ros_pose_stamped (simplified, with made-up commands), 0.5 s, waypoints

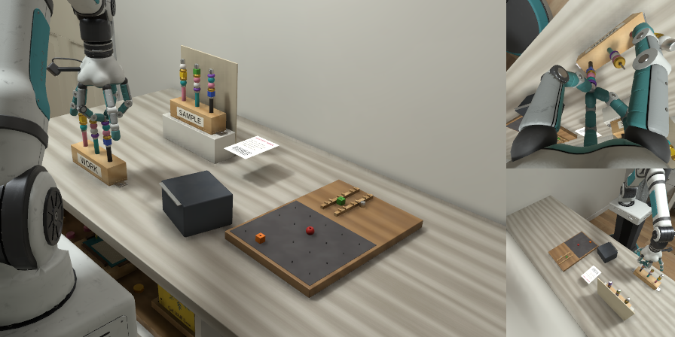R 463 463 153, 0 1 -100, 100 0 0, 7, tips 0 -11 133, 89 -29 145, 8 10 133, -6 8 133, -89 -29 145. Base. Camera -111 -565 622, 64 62 -46, 71 -70 3
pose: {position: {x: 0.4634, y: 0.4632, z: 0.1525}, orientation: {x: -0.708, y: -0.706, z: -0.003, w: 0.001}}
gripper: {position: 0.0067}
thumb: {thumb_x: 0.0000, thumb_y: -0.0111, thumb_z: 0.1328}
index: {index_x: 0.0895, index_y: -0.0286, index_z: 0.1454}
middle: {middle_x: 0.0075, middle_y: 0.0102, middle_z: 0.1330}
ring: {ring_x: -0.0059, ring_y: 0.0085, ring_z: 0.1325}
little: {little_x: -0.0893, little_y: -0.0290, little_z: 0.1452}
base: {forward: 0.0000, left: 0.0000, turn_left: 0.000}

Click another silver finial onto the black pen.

pose: {position: {x: 0.4653, y: 0.4615, z: 0.1522}, orientation: {x: -0.708, y: -0.706, z: -0.003, w: 0.001}}
gripper: {position: 0.0035}
thumb: {thumb_x: 0.0000, thumb_y: -0.0121, thumb_z: 0.1328}
index: {index_x: 0.0894, index_y: -0.0285, index_z: 0.1455}
middle: {middle_x: 0.0085, middle_y: 0.0102, middle_z: 0.1331}
ring: {ring_x: -0.0059, ring_y: 0.0085, ring_z: 0.1337}
little: {little_x: -0.0901, little_y: -0.0294, little_z: 0.1444}
